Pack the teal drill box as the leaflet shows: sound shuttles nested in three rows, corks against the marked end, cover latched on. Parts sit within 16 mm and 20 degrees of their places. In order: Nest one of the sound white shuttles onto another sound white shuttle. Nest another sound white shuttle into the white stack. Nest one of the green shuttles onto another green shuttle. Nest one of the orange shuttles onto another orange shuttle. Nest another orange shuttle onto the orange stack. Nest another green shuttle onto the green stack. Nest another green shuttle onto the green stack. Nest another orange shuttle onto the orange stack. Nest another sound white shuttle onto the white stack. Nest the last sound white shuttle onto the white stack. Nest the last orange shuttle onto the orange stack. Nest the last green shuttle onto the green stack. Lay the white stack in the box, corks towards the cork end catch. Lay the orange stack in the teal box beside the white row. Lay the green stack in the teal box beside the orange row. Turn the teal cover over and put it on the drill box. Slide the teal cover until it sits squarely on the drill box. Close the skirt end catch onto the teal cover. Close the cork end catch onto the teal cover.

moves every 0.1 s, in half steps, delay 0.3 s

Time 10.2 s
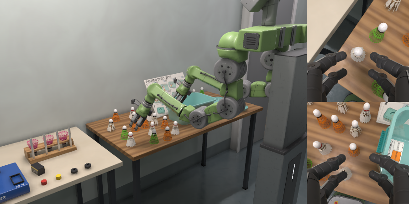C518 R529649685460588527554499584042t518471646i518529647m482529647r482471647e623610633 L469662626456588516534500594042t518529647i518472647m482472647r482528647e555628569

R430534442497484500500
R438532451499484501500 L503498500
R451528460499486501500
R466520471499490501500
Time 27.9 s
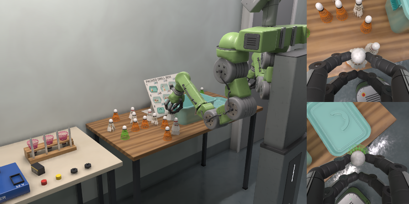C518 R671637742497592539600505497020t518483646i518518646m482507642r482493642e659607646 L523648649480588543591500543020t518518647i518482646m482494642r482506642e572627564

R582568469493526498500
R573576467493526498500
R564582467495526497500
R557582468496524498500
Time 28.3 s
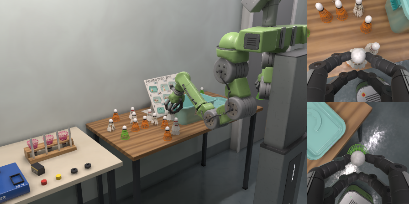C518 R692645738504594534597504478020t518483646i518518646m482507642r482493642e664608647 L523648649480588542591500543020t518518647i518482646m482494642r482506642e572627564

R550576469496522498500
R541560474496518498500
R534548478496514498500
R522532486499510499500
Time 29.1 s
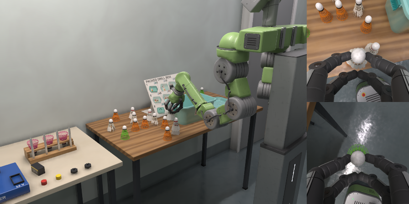C518 R714673727513596524587500451020t518483646i518518646m482507642r482493642e668617645 L523648649480588542591500543020t518518647i518482646m482494642r482506642e572627564

Re503532506
Re503532506
R500498497500500500500 L499500496
L497500494
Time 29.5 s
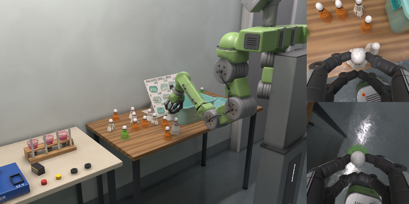C518 R714674727514596524587500450020t518483646i518518646m482507642r482493642e668617644 L523648649480588542590500543020t518518647i518482646m482494642r482506642e572627564

hold
hold
hold
L512500519
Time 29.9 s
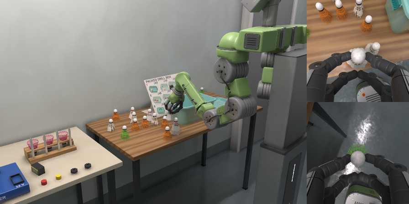C518 R714674727514596524587500450020t518483646i518518646m482507642r482493642e668618644 L523648649480588542591500543020t518518647i518482646m482494642r482506642e572627564

L526504541
L535510557
L538516560
L531536550
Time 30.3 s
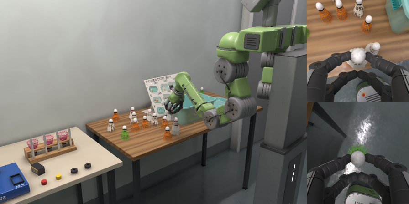C518 R714674727514596524587500450020t518483646i518518646m482507642r482493642e668618644 L524648651480588542590500543020t518518647i518482646m482494642r482506642e572627564

L521556532
L511564512
L504556502
L500542497
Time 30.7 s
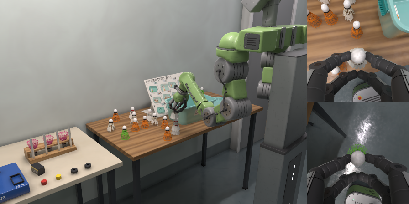C518 R714674727514596524587500450020t518483646i518518646m482507642r482493642e668618644 L531653663480589542590500543020t518518647i518482646m482494642r482506642e571627571

L500528497t500491497i500512496m500503499r500497499
L500516497t500497499i500504499m500501500r500499500
L500506497t500501500i500499500m500499500r500501500
Lt500501500i500499500m500499500r500501500
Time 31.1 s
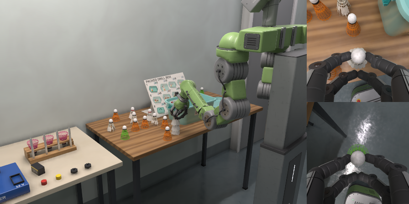C518 R714674727514596524587500450020t518483646i518518646m482507642r482493642e668618644 L532665665480589542590500543020t518518647i518482646m482494642r482506642e572631570

Lt500502500i500499500m500498500r500502500
Lt500502500i500498500m500497500r500503500
Lt500506500i500495500m500491501r500509501
Lt500509500i500491500m500484503r500516503
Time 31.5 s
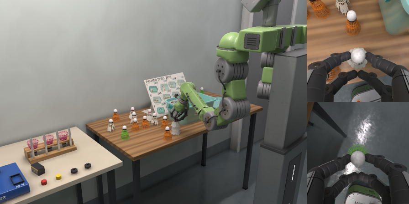C518 R714674727514596524587500450020t518483646i518518646m482507642r482493642e668618644 L532667665480588542590500543023t518520647i518480647m482492643r482508643e572632569

Lt500507500i500493500m500484503r500516503
Lt500503500m500488503r500512503
hold
Li500499500m500496501r500504501
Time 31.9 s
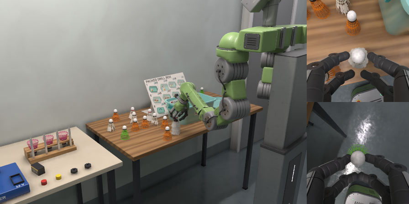C518 R714674727514596524587500450020t518483646i518518646m482507642r482493642e668618644 L532667665480588542590500543034t518526647i518476647m482484644r482516644e572632569

R496498496 L500496497
R479498489 L502482493
R459498481500502500500 L503466489
R445498474500504500500 L501460483500494500500
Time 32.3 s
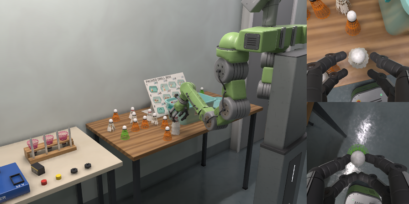C518 R714674727514596524587500450020t518483646i518518646m482507642r482493642e668618644 L532667665480588542590500543041t518529647i518471647m482473647r482527647e572632569

R439500471500504500500 L498464477500486500500
R446500473 L494478473500474500500
R460500479499502501500 L490492471500466500500
R478500490 L489504470500462500500
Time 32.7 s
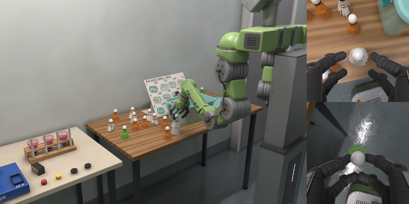C518 R707674724514596524586500449020t518483646i518518646m482507642r482493642e664619640 L533661663479588542590500544042t518529647i518471647m482471647r482529647e573630569

L487506471500462500500
L487508471500462500500
L486508469499462501500
L488508468499462501500
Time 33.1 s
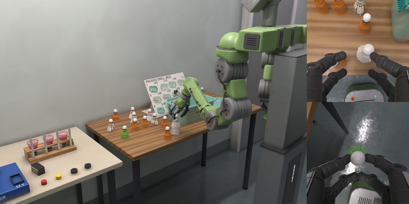C518 R698674720515596523585500448020t518483646i518518646m482507642r482493642e660619634 L531659658471588537578500563042t518529647i518471647m482471647r482529647e574630567

L486508469500462500500
L486506472500466500500
L489504475500470500500
R500498497 L493504480500476500500
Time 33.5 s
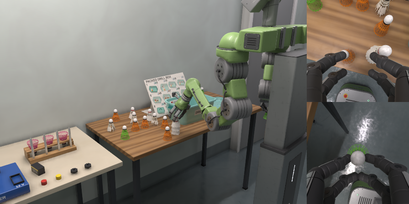C518 R698674720514596523585500448020t518483646i518518646m482507642r482493642e660619634 L528661652461588527558500582042t518529647i518471647m482471647r482529647e575631565

L494504484500482500500
hold
L499498496500496500500
L500498497
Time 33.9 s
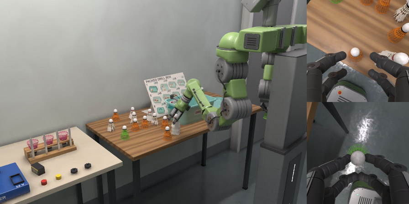C518 R698674720514596523585500448020t518483646i518518646m482507642r482493642e660619634 L525662647457588519538499592042t518529647i518471647m482471647r482529647e575631565

hold
hold
hold
R499498496
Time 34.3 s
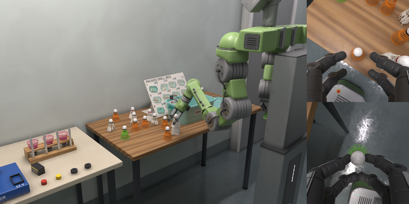C518 R698674720514596523585500448020t518483646i518518646m482507642r482493642e660619634 L524662646456588516534500594042t518529647i518471647m482471647r482529647e575631566

hold
R499498496
hold
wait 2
L494528500
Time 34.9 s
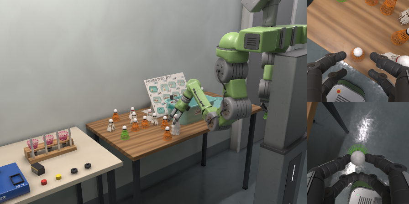C518 R698674720514596523585500448020t518483646i518518646m482507642r482493642e660619634 L524662646456588516534500594042t518529647i518471647m482471647r482529647e575631566

L489556502
L486568502
L486562502500500500500
L487550501
L492534500
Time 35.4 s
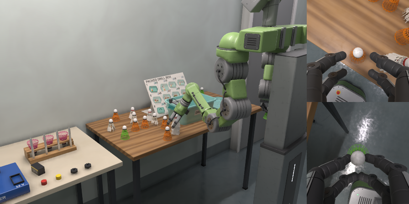C518 R698674720514596523585500448020t518483646i518518646m482507642r482493642e660619634 L523670646456588516534500594042t518529647i518471647m482471647r482529647e575633566

L497518497
hold
hold
Lt500497500i500503500m500503500r500497500
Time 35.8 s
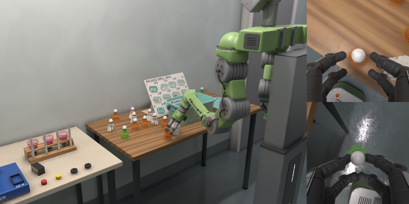C518 R698674720514596523585500448020t518483646i518518646m482507642r482493642e660619634 L521679647456588515534501594042t518529647i518471647m482471647r482529647e575635566

R499498499 Lt500491500i500509500m500508500r500492500
Lt500487500i500512500m500512500r500488500
Lt500489500i500512500m500512500r500488500
Lt500496498i500506498m500506498r500494498
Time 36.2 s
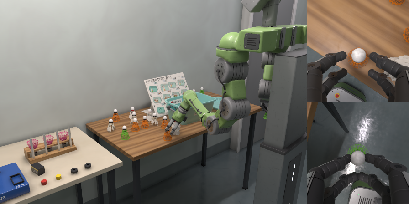C518 R698674720514596523585500448020t518483646i518518646m482507642r482493642e660619634 L521680647456588516534500594039t518527647i518472647m482473647r482527647e575636565

Lt500493496i500512495m500509496r500491496
Lt500489495i500518493m500513494r500487494
Lt500488496i500516494
R499496499 L499498499t500488496i500516494
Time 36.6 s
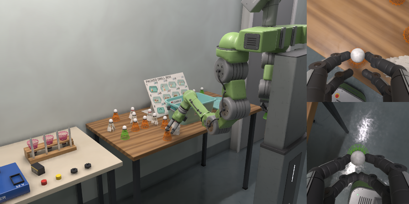C518 R698674720514596523585500448020t518483646i518518646m482507642r482493642e660619634 L521679647456588516534500594022t518519647i518480647m482485646r482515646e575636565

R494486503501492499500 L499484499
R487472509501482499500 L497466497
R481460514500474500500 L489450491
R476454518500470500500 L477440486
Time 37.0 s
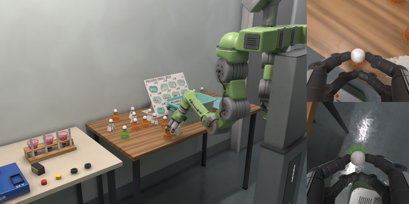C518 R697674720514596523585500448020t518483646i518518646m482507642r482493642e660619634 L521679647456588516534500594020t518518646i518482646m482494642r482506642e575636565

R475450520500468500500 L461428481
R475448520500466503500e506490522 L449420476
R475450520500468503500e507500526 L445418471
R478456517500472500500e506496522 L445418471e485484510
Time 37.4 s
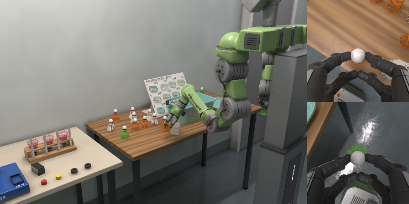C518 R693666724510596526594499465020t518483646i518518646m482507642r482493642e660617636 L517668645456588516534500594020t518518646i518482646m482494642r482506642e574633566

R482466513500478500500 L446418473
R488472508500482500500 L446418473
R494484503 L450424475500498500500
L457434476
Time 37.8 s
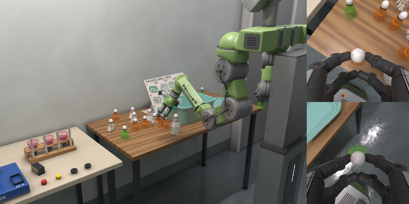C518 R688656728504596527599500487020t518483646i518518646m482507642r482493642e661616640 L506651640456588517534500594020t518518646i518482646m482494642r482506642e570629568

R500498497 L466448480
Re500502500 L474460486e485470508
L486476491
L496492496
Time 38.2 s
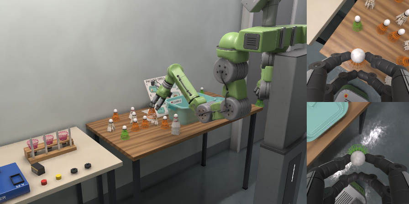C518 R687654729502596527600500493020t518483646i518518646m482507642r482493642e661614642 L496637636456588516534499594020t518518646i518482646m482494642r482506642e564622572

hold
hold
hold
B504497502
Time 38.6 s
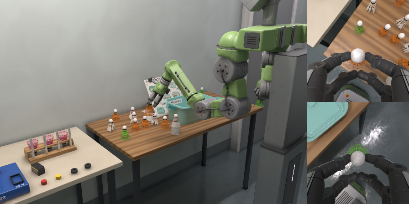C518 R687654729502596527600500492020t518483646i518518646m482507642r482493642e661614642 L493633634456588516534500594020t518518646i518482646m482494642r482506642e562618573

B511491504
B519483508
B527477511
B534471514
B540466516
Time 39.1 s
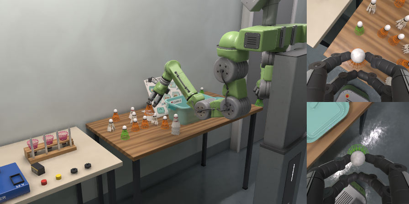C518 R686653731502596528600500493020t518483646i518518646m482507642r482493642e661614644 L493632635456588516533499594020t518518646i518482646m482494642r482506642e562618575

B545462519
B549459520
R499498499 B552456521
B553455522
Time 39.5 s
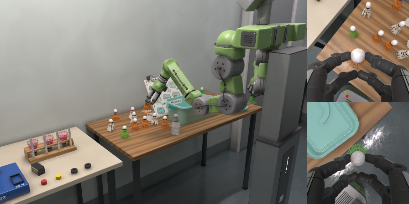C518 R679654751501596528600500497020t518483646i518518646m482507642r482493642e657614663 L490633648455588514529500596020t518518646i518482646m482494642r482506642e561618590

B554455523
B553456522
B551458521
B547460519
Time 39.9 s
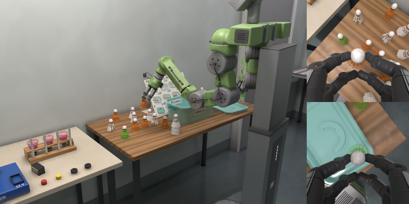C518 R665654782499596528600500503020t518483646i518518646m482507642r482493642e649614693 L483633667454588511524500597020t518518646i518482646m482494642r482506642e558618614

B542464517
B537469515
B530475513
B523480510
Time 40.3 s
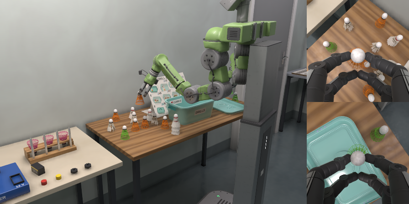C518 R650654812498596527600500509020t518483646i518518646m482507642r482493642e640614721 L476633687454588508517500598020t518518646i518482646m482494642r482506642e553618637

B515487506
B507494503
hold
hold
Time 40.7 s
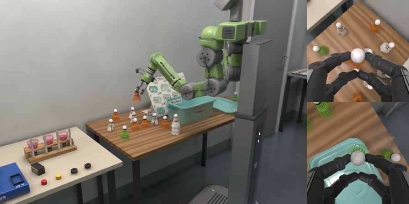C518 R640654830497596527599500513020t518483646i518518646m482507642r482493642e633614738 L470633698453588506514500599020t518518646i518482646m482494642r482506642e550618651

hold
hold
hold
hold
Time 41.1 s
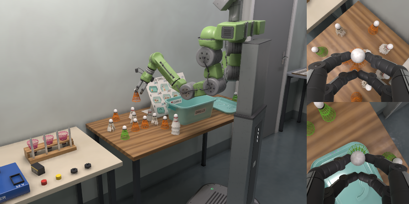C518 R639654832497596527599500513020t518483646i518518646m482507642r482493642e632614741 L470633698453588507513500599020t518518646i518482646m482494642r482506642e550618653

hold
hold
hold
hold
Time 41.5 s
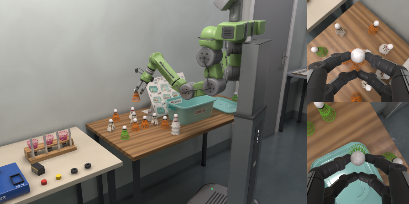C518 R638654832497596527599500513020t518483646i518518646m482507642r482493642e632614741 L469633699453588506513500599020t518518646i518482646m482494642r482506642e549618653

R500496497 L500496497
R500486500e500486500 L500486500e499486501
R500470500e500470500 L501470499e500470500
R500452497e499458501 L500454497e499458501
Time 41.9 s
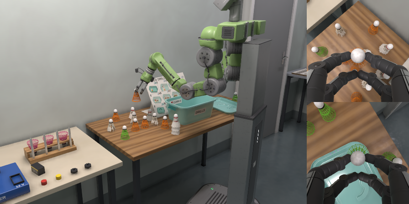C518 R639654832496596527599500513020t518483646i518518646m482507642r482493642e632614741 L470633699453588506513500599020t518518646i518482646m482494642r482506642e549618653

R502444496e500452503 L502446496e497452503
R502444496e500452503 L502446496e497450503
R500450497e499452501 L500452497e499452501
R500454497e500454500 L500456497e500454500
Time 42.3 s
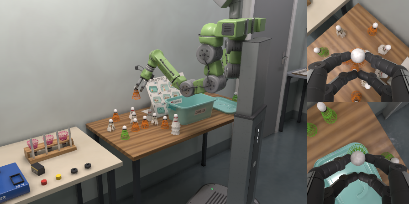C518 R639648832497596527599500513020t518483646i518518646m482507642r482493642e632609741 L470627699453588506513500599020t518518646i518482646m482494642r482506642e549613653

R500460497e500456500 L500460497e501458499
R500472497e499466499 L500474497e503468497
hold
hold
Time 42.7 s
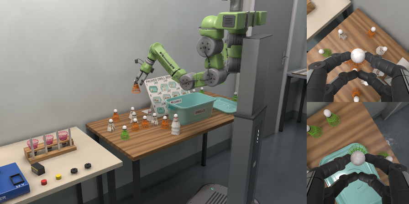C518 R639637832497596527599500513020t518483646i518518646m482507642r482493642e632599741 L470616699453588506513500599020t518518646i518482646m482494642r482506642e549603653

hold
L500496497
hold
R504502496500504500500 L503506497500496500500
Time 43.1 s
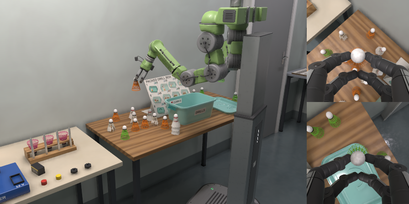C518 R639634832497596527599500513020t518483646i518518646m482507642r482493642e632594741 L470613699453588506513500599020t518518646i518482646m482494642r482506642e549599653

R515514492500512500500 L503524497500490500500
R523526487500520500500 L503544500500482500500
R529536482500526500500 L503562500500476500500
R534542481501530499500 L504572502500472500500
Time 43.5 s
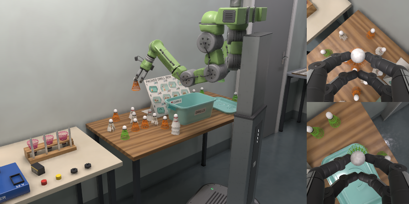C518 R639635832497596527599500512020t518483646i518518646m482507642r482493642e632594741 L470614699453588506512500599020t518518646i518482646m482494642r482506642e550599653

R537546481500534500500 L504578502500468500500
R537544481500534500500 L503580503501468501500
R532542482500532500500 L504582502501468501500
R528534483501526499500 L504580502500468500500
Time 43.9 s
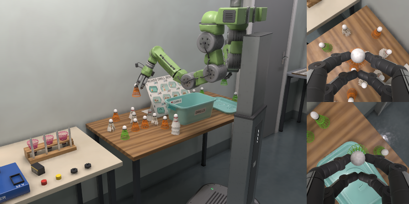C518 R645642829502596527600500495020t518483646i518518646m482507642r482493642e633597737 L470626699453588498496500600020t518518646i518482646m482494642r482506642e551603654

R523526487501520499500 L503570500500472500500
R518518490501516499500 L503560500500476500500
L503548500501482501500
R503502495 L501534499501486501500
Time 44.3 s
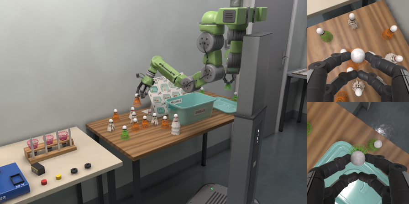C518 R652651826507596526596500473020t518483646i518518646m482507642r482493642e633600734 L471643700455588487472500596020t518518646i518482646m482494642r482506642e551608655

L502516496
R500498497
hold
hold
